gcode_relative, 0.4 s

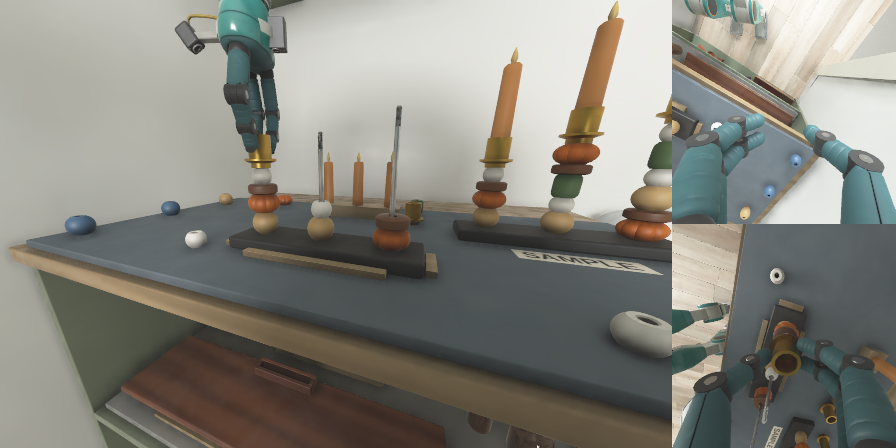R 509 77 159, 0 0 -100, 100 -7 0, 27, tips 0 -22 146, 12 22 146, -12 22 147. L 405 340 187, 0 0 -100, -9 100 0, 42, tips 0 30 146, 12 -29 146, -12 -29 147. Base. Head -4 16. Camera 186 -7 132, 96 -7 -27, -7 -100 0

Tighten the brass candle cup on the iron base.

T1 G91 G1 X0.0 Y0.0 Z-0.9 A0.0 B0.0 C-8.7 S23.6
T1 M100 (thumb) 0.0 -0.6 0.3
T1 M100 (index) 0.0 -4.5 1.0
T1 M100 (middle) 0.0 3.2 0.2
T2 G91 G1 X0.0 Y0.0 Z0.0 A0.0 B0.0 C0.0 S42.8
